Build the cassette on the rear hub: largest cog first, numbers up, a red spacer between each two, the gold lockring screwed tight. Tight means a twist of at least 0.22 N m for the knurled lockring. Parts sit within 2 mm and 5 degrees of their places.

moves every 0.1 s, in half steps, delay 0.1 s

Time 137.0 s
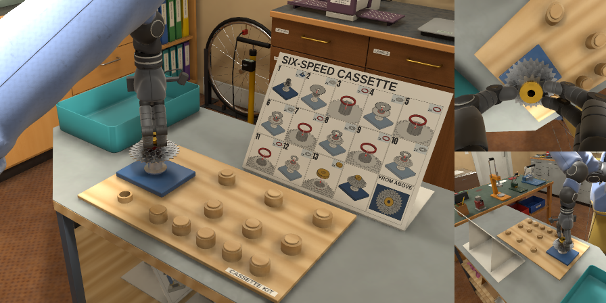C529 R458639524500600500528500404042t500467658i515532660m485531661e492506429

R496496497502402500500
R496496497500404502500e483484504
R496496497500404500500
R496498497500402500500
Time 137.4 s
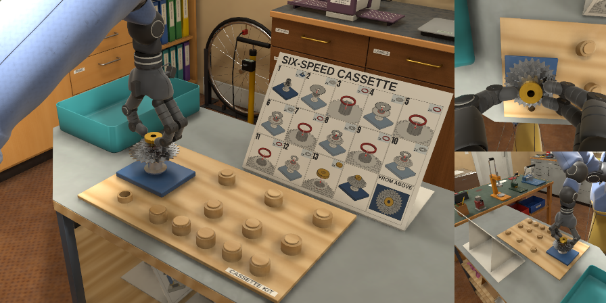C529 R458639523500600500585500447042t500467658i515532660m485531661e488500429

R498496498500400500500e479482505
R498496498500400500500
R499496496500404502500e487490504
R498496498500414502500t500506500i500495499m500494499e504504503
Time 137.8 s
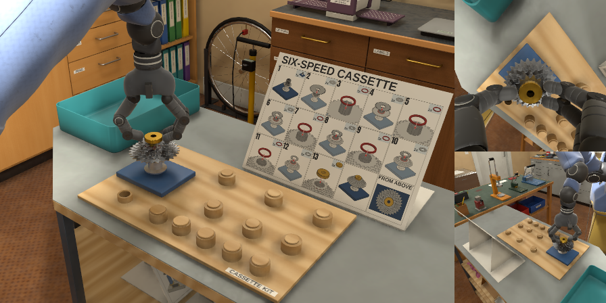C529 R458639523500600500598500519042t500467658i515532660m485531661e482495430

R498498498500440500500e520520501
R498498498500468500500i500495500e524526501
R498498498500488500500t500498500i500495500m500495500
Ri500495500m500501500
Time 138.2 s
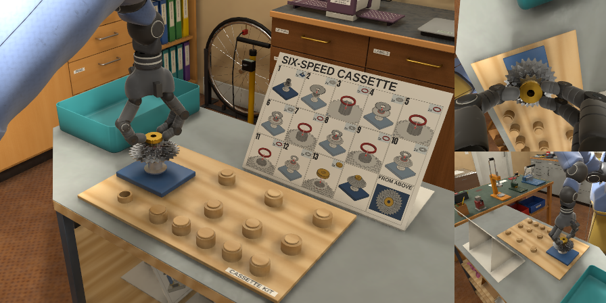C529 R458639523500600500584500555034t500471659i515527660m485526660e484497429

Rt500500499i500500499m500500499
Rt500503499i500500499m500499499
R496496497500514500500t500505498i500499499m500497499
R496496499500552500500t500503499
R498498500500584498500t500503499i500497499m500497499e536538501
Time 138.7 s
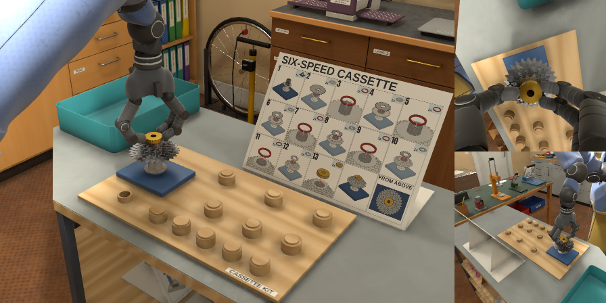C529 R458639523500600500586500551033t500470658i515526660m485526659e485497429

R498498500500596498500m500496499e542548502
R498498500500596498500t500504499i500496499
R498496500500596498500m500496499
R498498502500596498500e524530503
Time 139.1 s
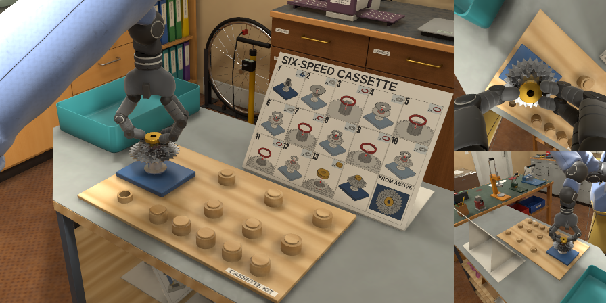C529 R458639523500600500599500487032t500471658i515525660m485525660e491504429

R498498502500596500500t500505499m500496499
R498498500500598500500i500496499m500495499
R498498500500598498500e520526503
R498498500500598498500
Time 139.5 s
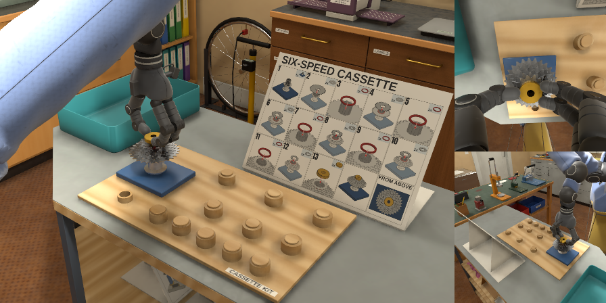C529 R458639523500600500565500424032t500471658i515526660m485526660e496509429

R500498500500596500500
R500498500500596500500e518528502
R500498500500596498500
R498498500500596498500e516526504
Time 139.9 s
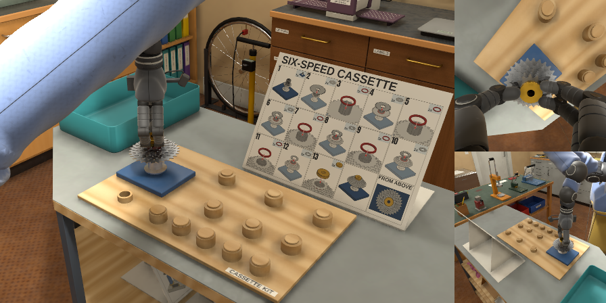C529 R458639523500600500498500400032t500472658i515526660m485526660e499514429

R498498500500596498500i500495498m500494497
R500500500500596500500
R498498500500598500500e516526502
R498498498500598500500
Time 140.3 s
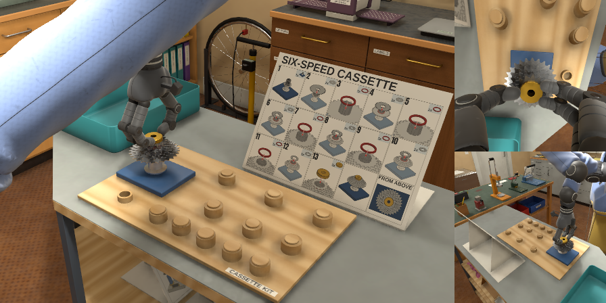C529 R459639523500600500433500426032t500472658i515526660m485526660e502518429

R500498498500596498500
R498498500500596498500e512522504
R498498500500596500500
R498498498500596500500e514524502
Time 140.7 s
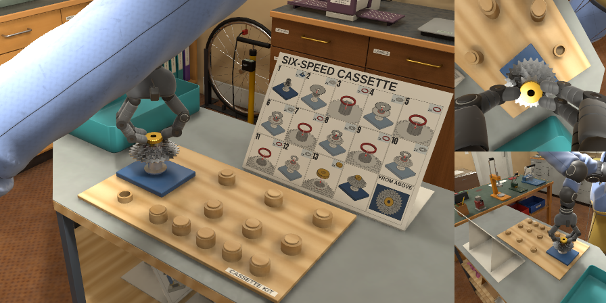C529 R459639523500600500400500490032t500472658i515526660m485526660e504522429

R498498498500598500500
R498498500500598500500
R498498498500596500500e510522503
R498498498500596498500
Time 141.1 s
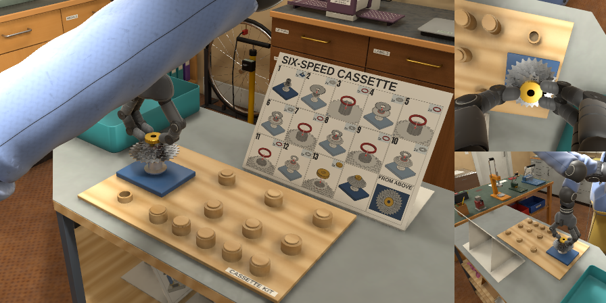C529 R459639523500600500419500559032t500472658i515526660m485526660e506525429

R498498500500594498500e509522505
R498498500500592500500
R498498500500592500500e502504500
R498498498500592500500
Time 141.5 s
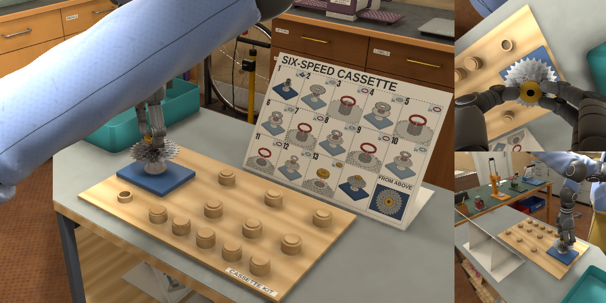C529 R458639523500600500477500597032t500471658i515526660m485525660e508529429

R496498497500592500500t500503499i500496498m500496498
R496498499500570500500t500501500i500499500m500498500e500500500
R498498500500538500500t500499500i500501500m500501500e492484501
R498498498500484500500t500498500i500502500m500502500
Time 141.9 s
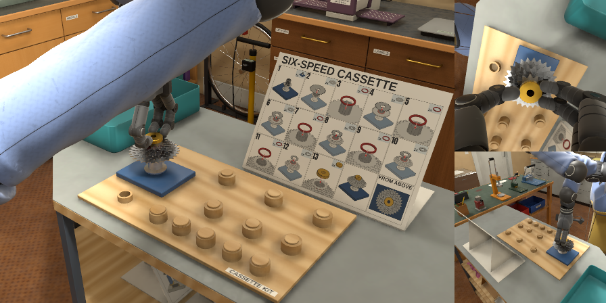C529 R458639523500600500539500592032t500471658i515525660m485525660e508528429

R498498498500432500500t500497500i500504500m500504500
R498496498500408500500t500496500i500504500m500504500
R498494498500404500500
R498496498500402500500t500499500i500503500m500502500e494490497
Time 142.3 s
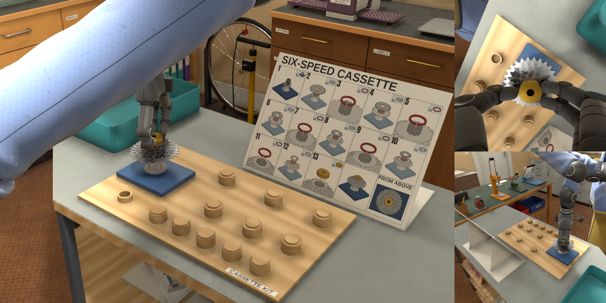C529 R459639523500600500504500600039t500467659i515529660m485529660e505523429

R498496500500402500500t500501500m500502500
R498498500500402502500
R498496500500406502500e496490499
R498496498500412500500
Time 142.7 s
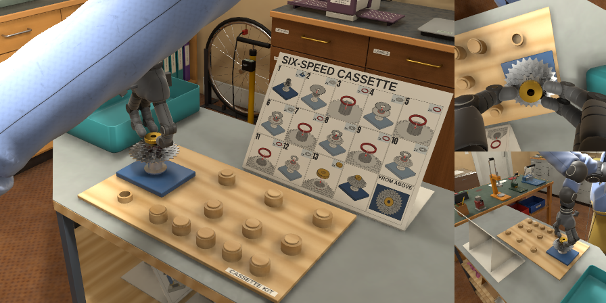C529 R459639523500600500443500582042t500466658i515532660m485531660e503519429

R498496500500414500500e500502502
R496496499500410500500
R498498500500406500500e498496502
R498496500500404500500
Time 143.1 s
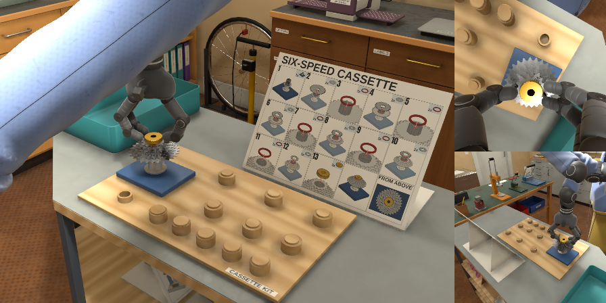C529 R459639523500600500402500520042t500467659i515532660m485531660e502518429

R498498498500404500500
R496498499500402502500e490488501
R496496499500402502500
R498496500500404500500
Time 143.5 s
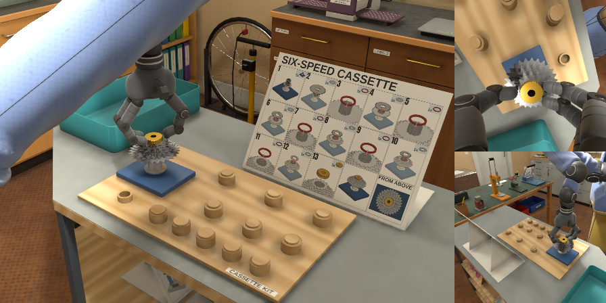C529 R459639523500600500414500449042t500467658i515532660m485531660e499514429

R498496500500404500500e488484502
R494496499502404500500
R496498497502404500500
R496496497500404500500
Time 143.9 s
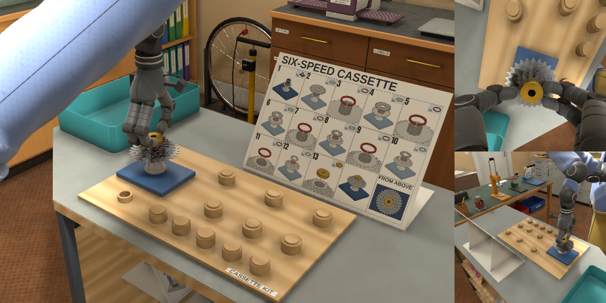C529 R459639524500600500469500405042t500467659i515532660m485531660e496509429

R496496497500404500500e485484506
R498496500500404500500
R498498500500404502500
R496496497500404502500e483484504
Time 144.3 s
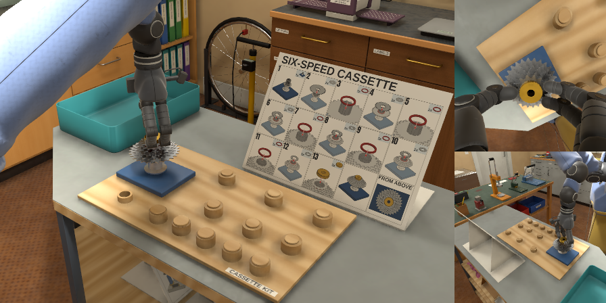C529 R458639524500600500540500408042t500467659i515532660m485531660e491504429

R496496497500404500500
R498496498500402500500
R496496497500402500500e481484503
R496496497502400502500
